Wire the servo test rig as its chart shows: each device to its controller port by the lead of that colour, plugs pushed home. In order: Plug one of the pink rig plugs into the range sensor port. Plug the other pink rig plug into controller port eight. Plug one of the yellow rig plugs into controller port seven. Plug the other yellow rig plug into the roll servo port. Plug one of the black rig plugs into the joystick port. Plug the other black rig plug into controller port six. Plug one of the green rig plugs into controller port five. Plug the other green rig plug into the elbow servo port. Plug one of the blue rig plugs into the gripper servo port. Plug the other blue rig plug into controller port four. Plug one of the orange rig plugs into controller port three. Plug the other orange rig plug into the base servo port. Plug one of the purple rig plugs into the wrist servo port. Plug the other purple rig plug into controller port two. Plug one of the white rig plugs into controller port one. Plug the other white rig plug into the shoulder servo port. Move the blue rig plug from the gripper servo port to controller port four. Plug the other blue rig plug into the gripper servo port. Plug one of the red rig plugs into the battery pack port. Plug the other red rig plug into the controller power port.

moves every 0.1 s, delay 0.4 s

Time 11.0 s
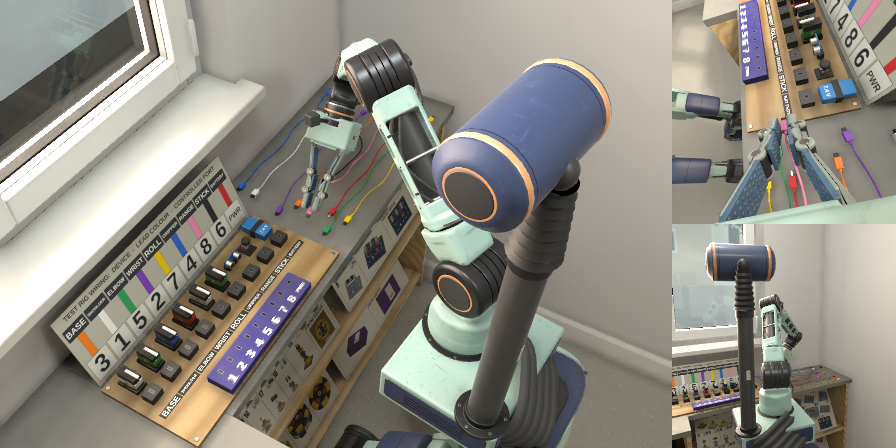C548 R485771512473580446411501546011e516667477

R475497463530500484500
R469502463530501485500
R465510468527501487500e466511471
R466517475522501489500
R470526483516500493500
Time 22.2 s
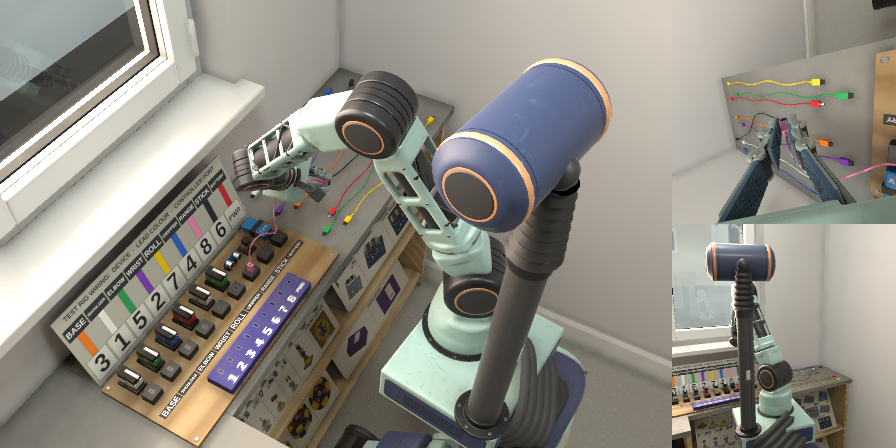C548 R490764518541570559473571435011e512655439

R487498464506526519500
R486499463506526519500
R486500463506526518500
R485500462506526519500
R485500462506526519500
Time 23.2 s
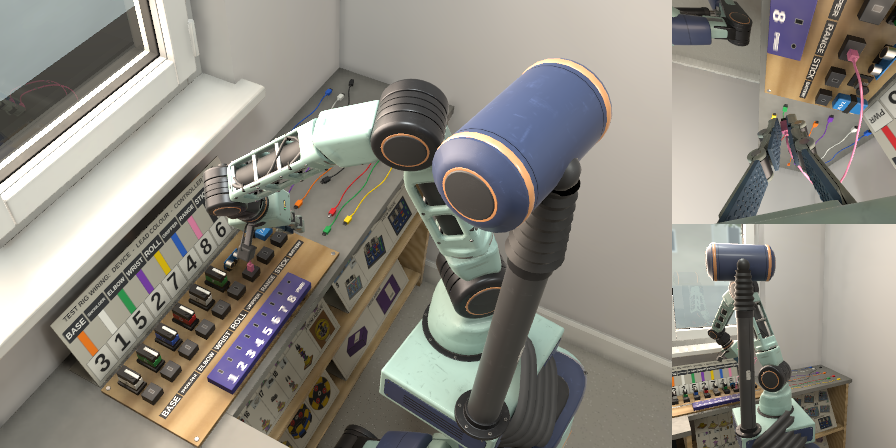C548 R476760481532582547405527517011e522650428

R493528483501506505500
R495530488500503503500
R497527491
R498519494
R498512497
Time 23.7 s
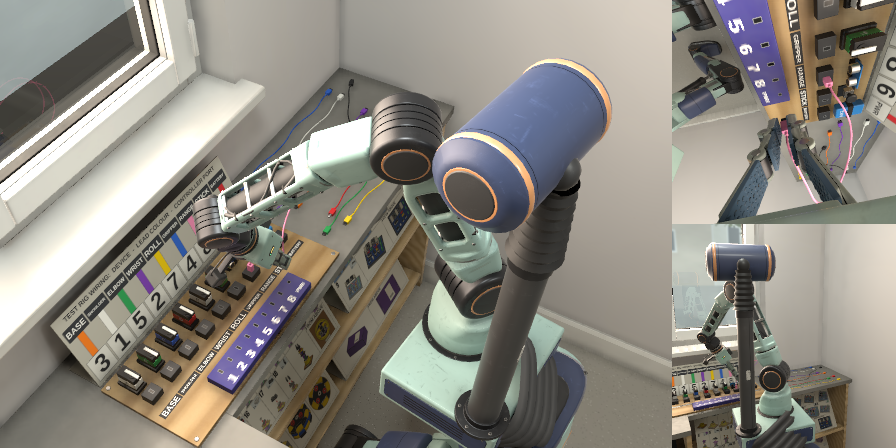C548 R470767465527586544412503548011e520652423

R499505498
R500501499
hold
hold
hold
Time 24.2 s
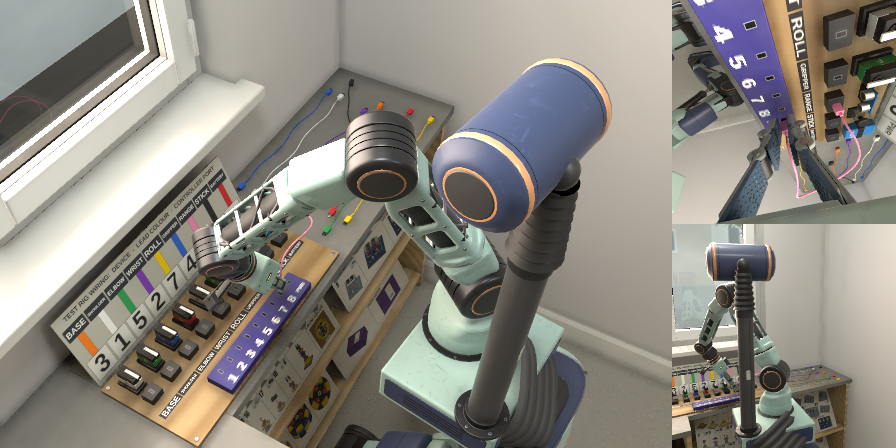C548 R468778462526586544413501549011e513656419

R499504498501500501500
R499508497
R499508497501500501500
R499506499
R500506500e497503494
R500507500e496504494
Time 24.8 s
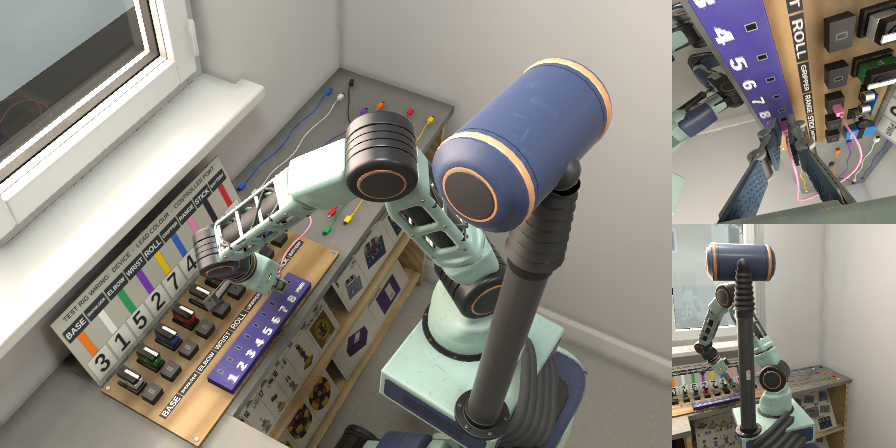C548 R468779461525586544413500549011e512656419

R501508500e496503498
hold
R501508501
hold
R501507501
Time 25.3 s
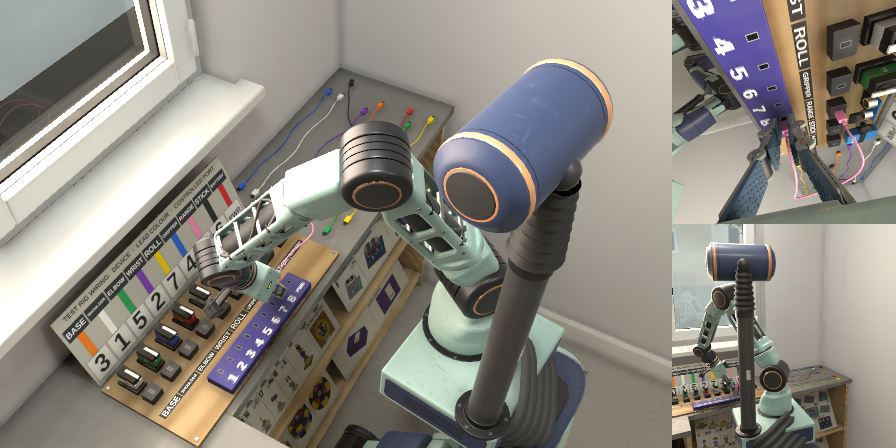C548 R467781461525586545413499549011e510658416

R501502501
R501498501
R500497499
hold
R499501498
R499503499
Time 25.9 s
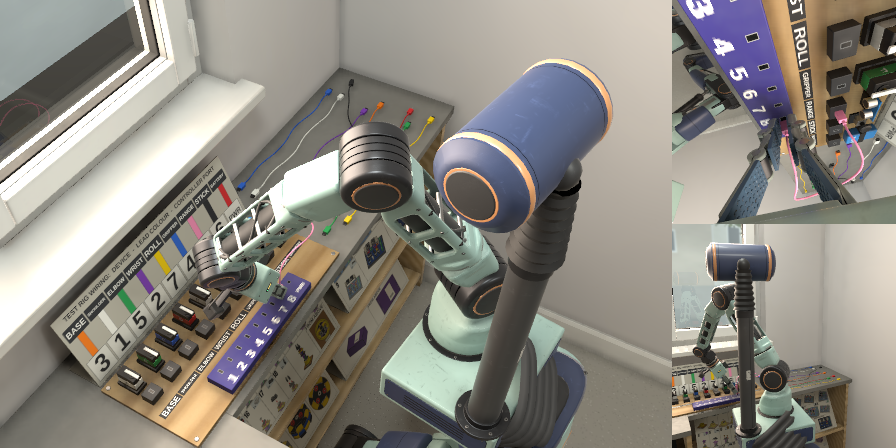C548 R467781461525586545413499549011e511658416

R500505500
R500507500
R500506500
hold
hold
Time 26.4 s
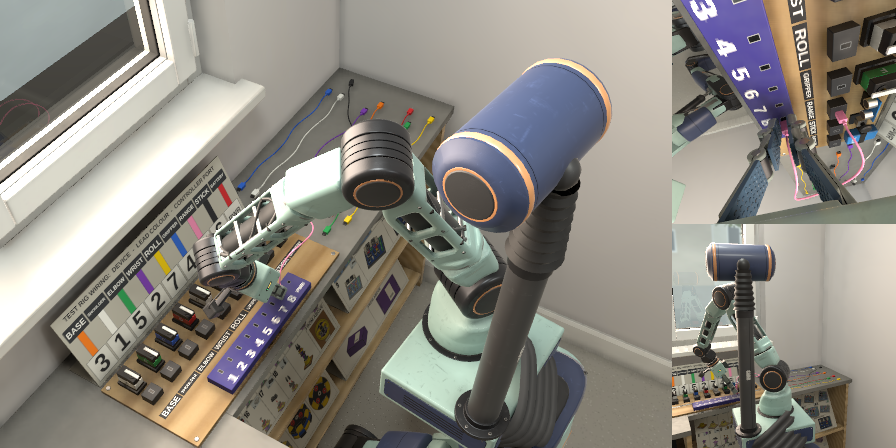C548 R467781460525586545413499549011e511657416

R500507500
R500509500
hold
hold
hold
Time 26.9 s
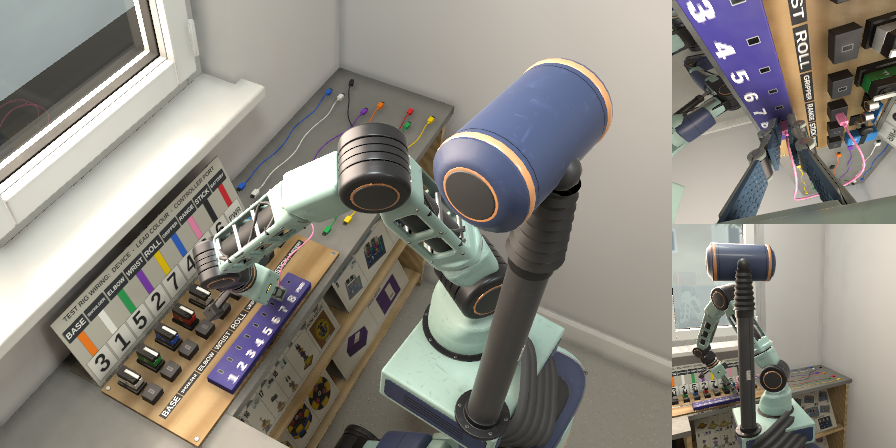C548 R467782460525586545413499549011e510658416

hold
R500503500
R500501500499500501510
R500500500499500501509
hold
hold
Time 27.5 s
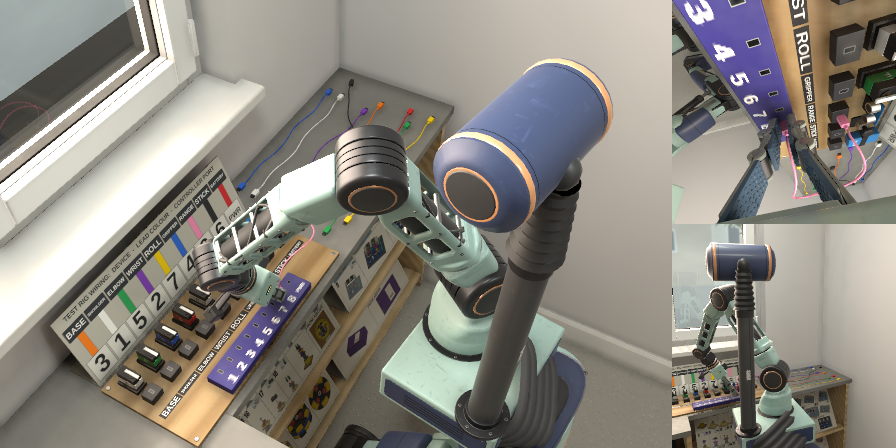C548 R467783460525586545413499549011e509659415

hold
R500495500
R501489501
R501478501
R502468503498500501509
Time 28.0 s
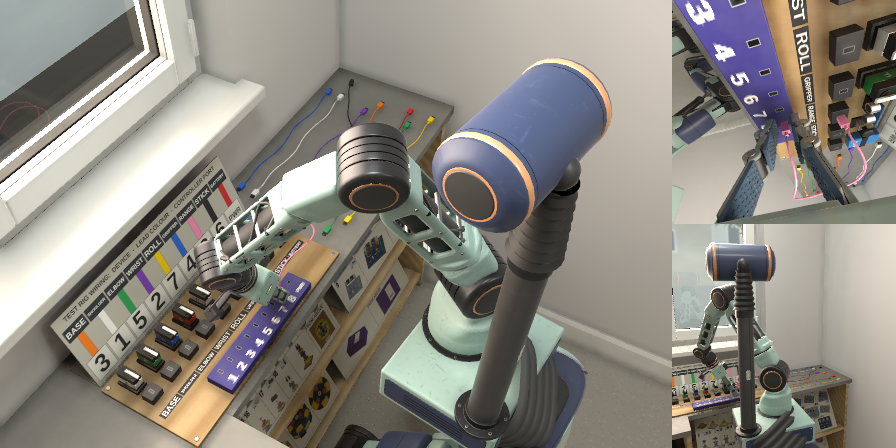C548 R467783460524586545413499549020e510658416

R505462509492500502500
R510460518485501503500
R517467530477502504500
R523477539470503505500
R527488547466504509500
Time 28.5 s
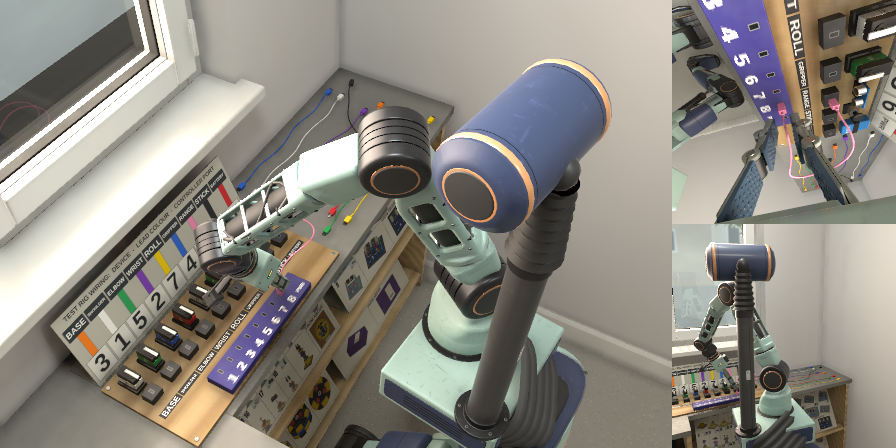C548 R468772461523588542413499549025e517654419

R529496549466506512500
R529501548469506515500
R528504547472506518500
R528510546475505520500
R529517547475505521500
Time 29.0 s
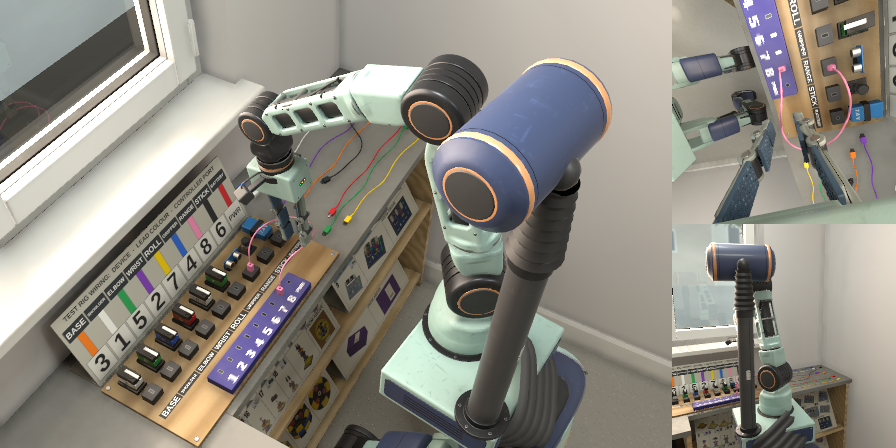C548 R480758481511599493415513551029e533647436

R529524546476504521500
R528529543478503520500
R524534537482502518500e507562579
R520537531485502516500e513562565
R514535521491501511500
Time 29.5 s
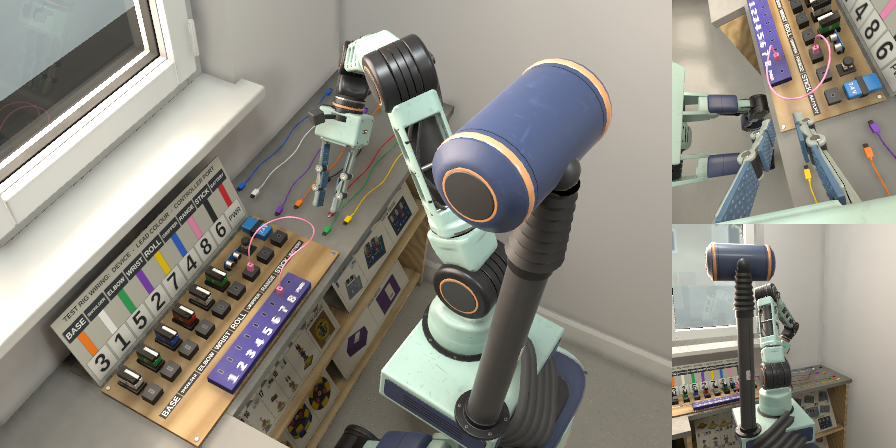C548 R496764507476580445415510552029e521658466

R509532513495500506500
R504525506498500503500
R502516503
R501508502500500500500
hold
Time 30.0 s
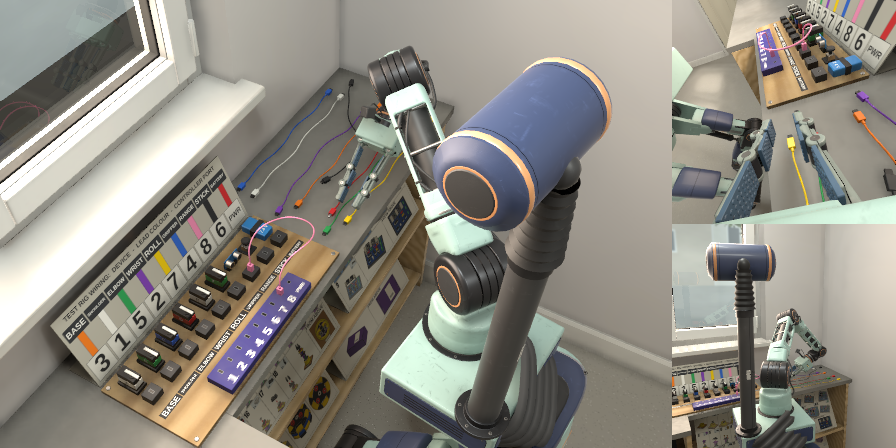C548 R507782523455552427415501553029e525689504

hold
hold
R500501499500500500490
R499502498
R498503496
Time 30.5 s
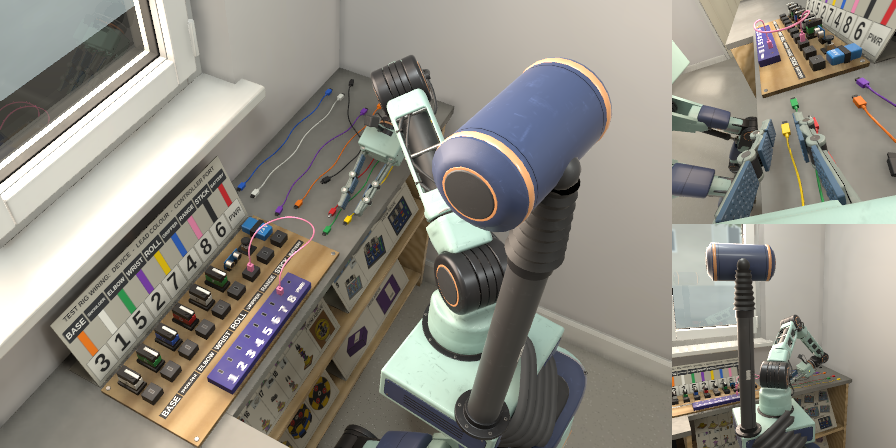C548 R508788525454549426415500553029e527697509

R498504496
R499504498
R500505500
R500506501
R500506501
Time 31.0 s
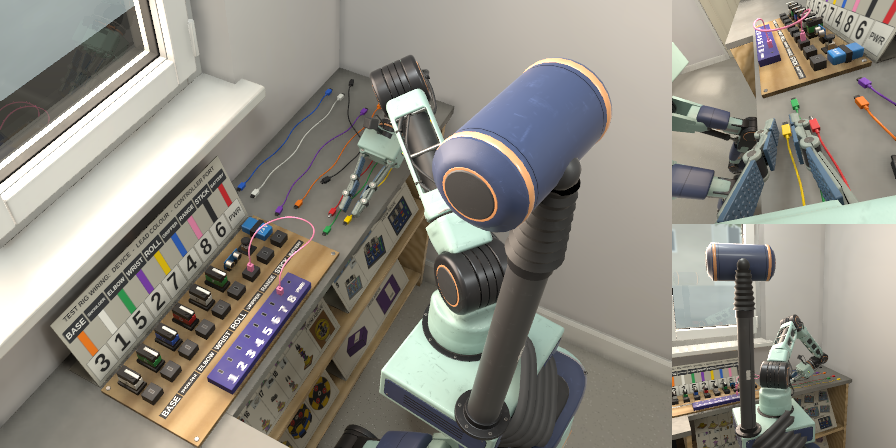C548 R507789524454550426415500553019e527697509

R500505499
R499505498
R499505497
R500500500
hold
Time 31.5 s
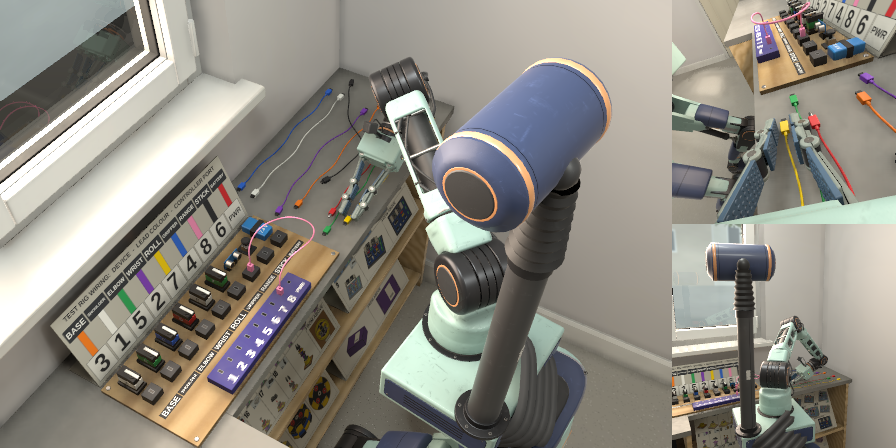C548 R507792524454549426415500553019e527698510

hold
hold
hold
hold
R500500500500500500481
hold
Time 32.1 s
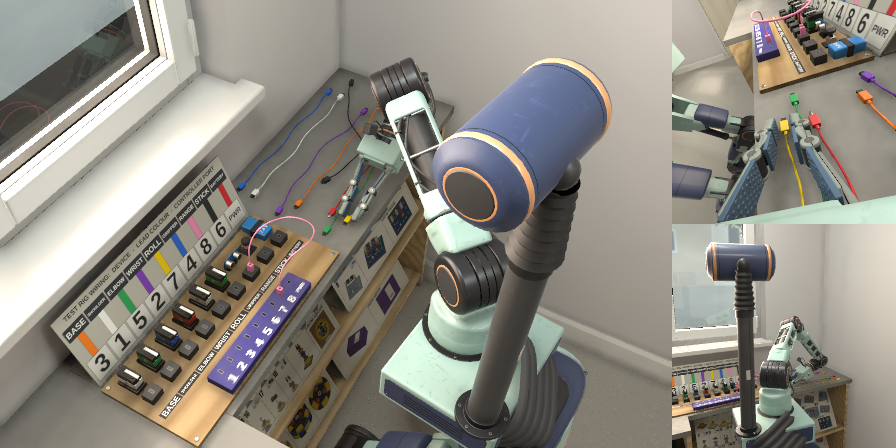C548 R507792523454550426415500553019e527699510

hold
hold
hold
hold
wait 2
R499496499502500499500
